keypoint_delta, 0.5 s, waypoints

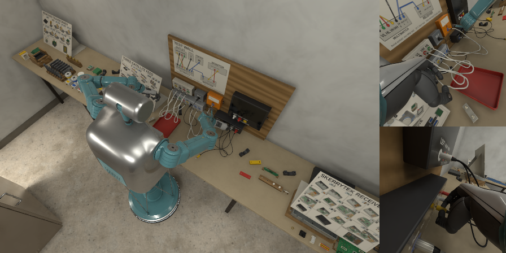R 277 1371 861, 43 86 28, 79 -21 -58, 0, tips 17 36 106, 18 56 109, 7 45 63. L -253 1234 990, 10 96 -24, -91 -1 -41, 10, tips 17 -29 107, 18 -65 108, 6 -43 74. Base. Camera 1418, 0 84 54, 100 -1 0

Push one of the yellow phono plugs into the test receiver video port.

R502500507500499501500499501t505518490i504481487m500500500 L501501501503499502495499499t500501500i500499500m500500499 B500500500
